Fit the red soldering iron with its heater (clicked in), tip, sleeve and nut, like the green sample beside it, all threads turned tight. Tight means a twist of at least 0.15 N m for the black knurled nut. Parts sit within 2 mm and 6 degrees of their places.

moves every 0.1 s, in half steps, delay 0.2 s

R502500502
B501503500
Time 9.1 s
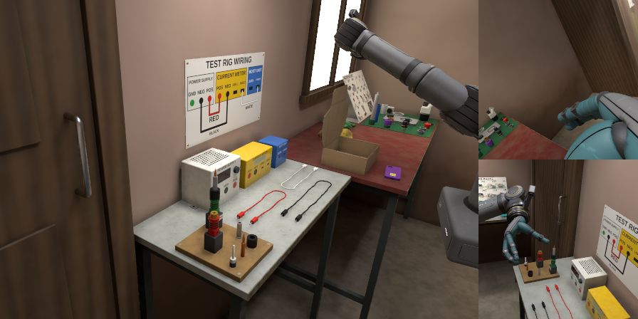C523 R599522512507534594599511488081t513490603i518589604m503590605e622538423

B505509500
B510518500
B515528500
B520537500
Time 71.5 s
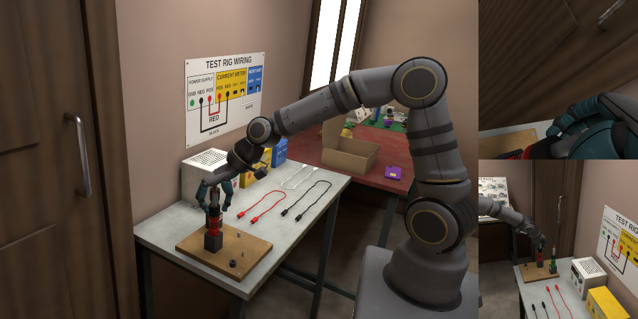C523 R492605428501600502401501490029t512518605i520560605m505560605e584524408

R500498500496368499500
R500500500498368500500
R502500500498368498500
R502500498498368498500
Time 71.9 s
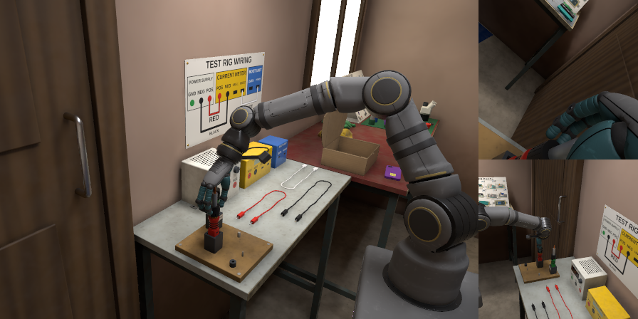C523 R491605428500600501438501422029t512518605i520560605m505560605e577535424

R504502499498382498500
R505502497498408498500
R505502497500442498500
R505500497500472498500
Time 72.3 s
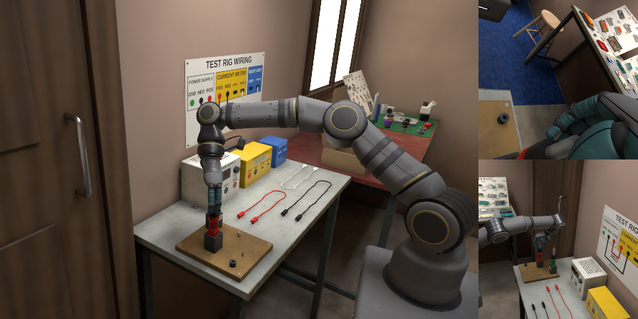C523 R491605428499600500514501401029t512518605i520560605m505560605e559553427

hold
hold
hold
R503500496500504500500t500503500i500498500m500498500
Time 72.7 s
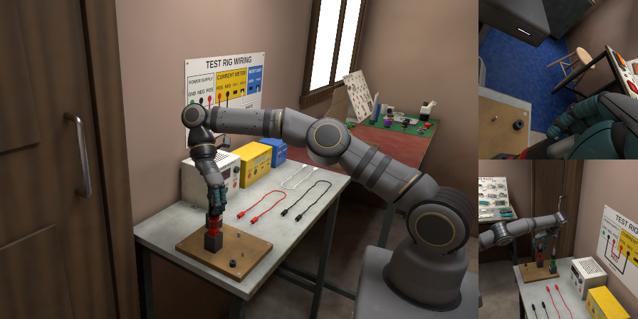C523 R491605428499600500539500408029t512518605i520560605m505560605e552560424

R503500496500510500500t500506500i500495500m500495500
R505500497500530500500
R505500497500552500500t500505500i500495500m500495500
R505500497500582500500t500503499i499499500m500499500
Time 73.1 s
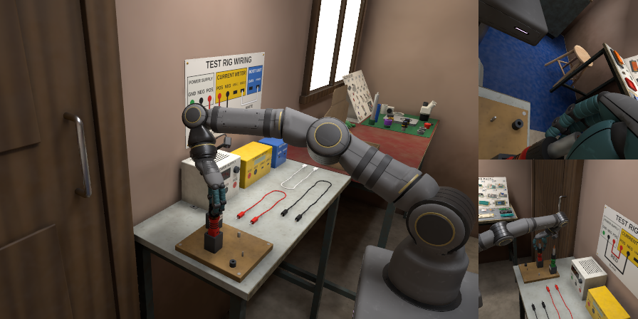C523 R491605428500600500535500406023t513521605i520557605m505557605e552559424

R503498496500604500500t501507498i499499499m500498499
R503498496500618500500t503510497i499498499m500497498
R503498496500622502500t503509498
R503498496500622502500i500496499m500496498
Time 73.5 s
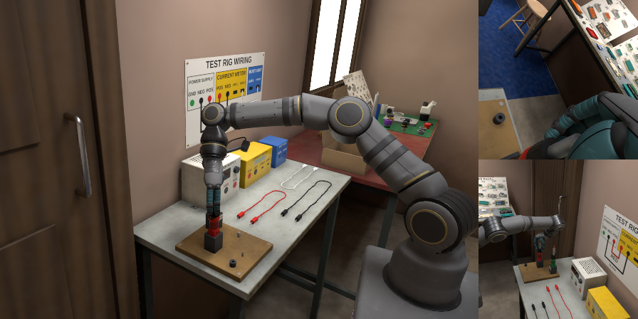C523 R491605428500600501484501401022t511522604i520556605m505557605e564548429

R503500496500622502500
R502500498500622500500m500496499
R502500498500622500500
R502500498500616500500
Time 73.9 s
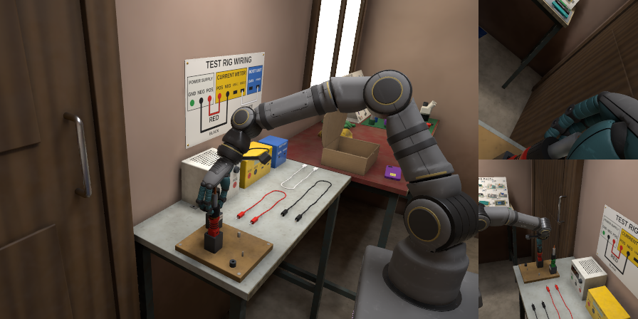C523 R491605428500600500421500439021t512523604i520556605m505556605e579532422

R502500498502608500500
R501500496502598502500
R501498496502590502500
R501498494502584502500
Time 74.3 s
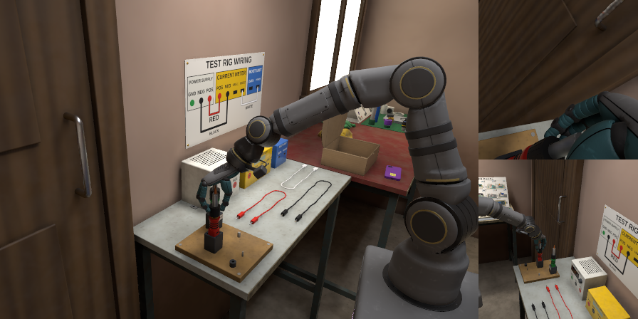C523 R491605428501600500400501506021t512523604i521556605m506556605e584523406

R501500496500586500500
R499500496502590500500
R498498498502598500500
R498498498504608501500
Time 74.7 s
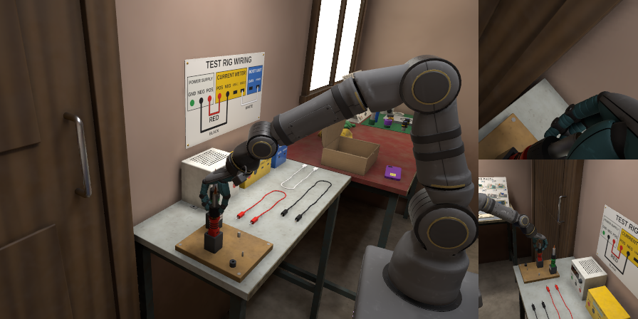C523 R492605428500600499417501556021t512523604i521556605m506557605e582521395

R500498500504616499500
R500498498504620499500
R500498498502622498500
R501500496502622500500
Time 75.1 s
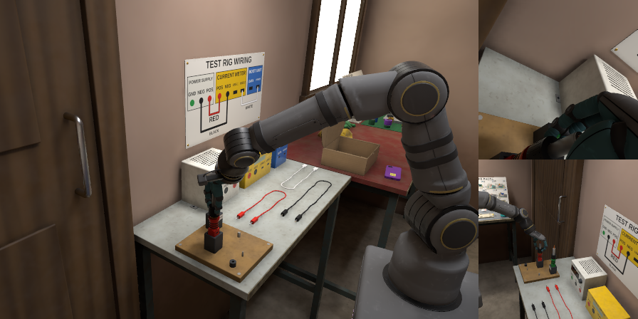C523 R491605428500600499470501596021t513523604i521556605m506556605e574524389

R501500496502622500500
R503500496502622498500
R502500498500616498500
R502500498500596498500
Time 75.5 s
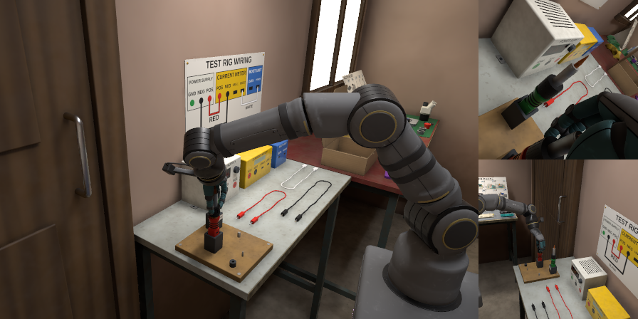C523 R491605428499600500545500589021t513523604i521556605m506556605e559535387

R503500496500568500500
R503500496500538500500
hold
hold
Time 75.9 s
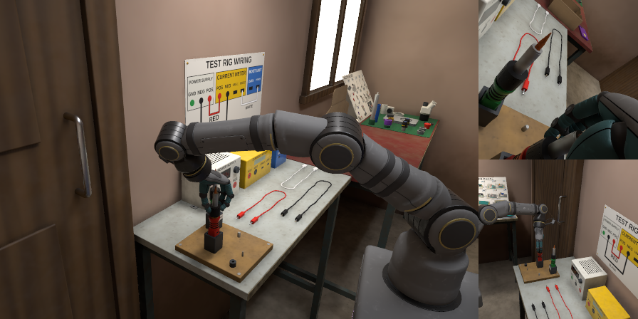C523 R491605428500600500586500552021t513523604i521556605m506556605e547549391

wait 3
R500498498
hold
hold
R502498498
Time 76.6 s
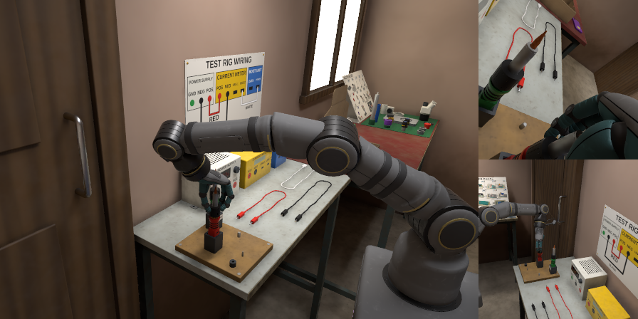C523 R491605428500600500587500549021t513523604i521556605m506556605e546551392

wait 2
R502498498500496500500t501506499i499497500m500497499
R502498498500488500500t500502500i500499500m500499500
R502498498500466500500t500499500i500501500m500501500
R503500496500442500500t500499500i500502500m500502500
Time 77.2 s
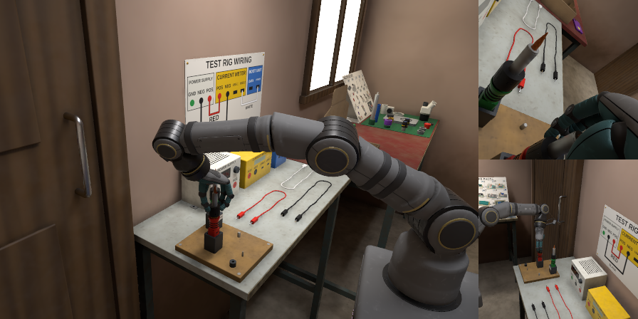C523 R491605428500600500587500550021t513522605i520556605m506556605e546551392

R503500496502410500500t500498500i500502500m500502500
R503498496502388500500t500498500i500502500m500503500e573416482
R503498496500374500500m500502500
R501498496500368500500
